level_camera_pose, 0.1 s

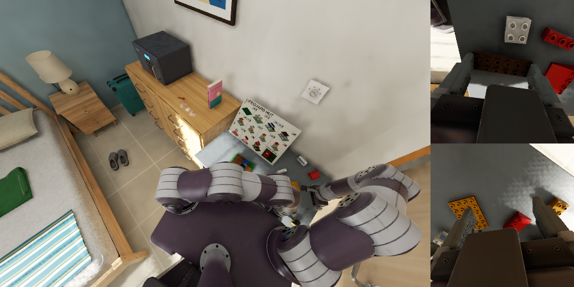R 521 858 165, -2 100 0, -13 0 -99, 94. L 317 898 104, 1 100 0, 81 -1 59, 89. Base. Camera 937, 0 85 53, 100 0 0
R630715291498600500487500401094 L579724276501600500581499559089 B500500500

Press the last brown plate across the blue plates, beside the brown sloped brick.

R630714291 L575714286501600500578499562078
